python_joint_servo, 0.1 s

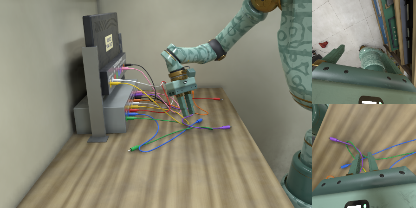R joints -14 45 18 109 105 -113 -41, 310 -412 858, 6 33 -94, 99 -14 1, 23. L joints 29 -13 13 99 56 -164 59, 461 242 885, 0 0 -100, 0 -100 0, 110. Torso joints 371. Base. Camera 1176 180 1230, -72 -62 -31, -64 77 -5
right.servo_j([-0.243, 0.784, 0.314, 1.910, 1.824, -1.977, -0.721])
right.gripper.move(0.023)
left.servo_j([0.504, -0.228, 0.220, 1.720, 0.971, -2.871, 1.025])
left.gripper.move(0.110)
torso.move(0.371)
base.move(0.000, 0.000, 0.000)

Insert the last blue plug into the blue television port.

right.servo_j([-0.213, 0.835, 0.247, 1.859, 1.928, -2.093, -1.020])
left.servo_j([0.506, -0.230, 0.221, 1.720, 0.970, -2.874, 1.025])
